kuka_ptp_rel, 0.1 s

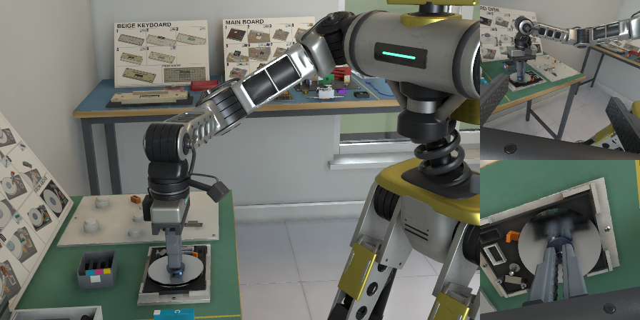R joints 61 17 -62 73 -123 97 -99, 518 -98 846, 1 0 -100, 56 83 0, 7. L joints -27 39 54 121 -41 92 -62, 255 302 1074, 26 -96 -10, -96 -26 -4, 110. Torso joints 407. Base. Camera 845 663 1327, -49 -80 -35, -85 53 -3

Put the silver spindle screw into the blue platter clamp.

R: PTP_REL {A1 -0.62, A2 -0.47, A3 1.22, A4 -0.17, A5 -1.10, A6 0.68, A7 11.12}
R: GRIP(0.0)
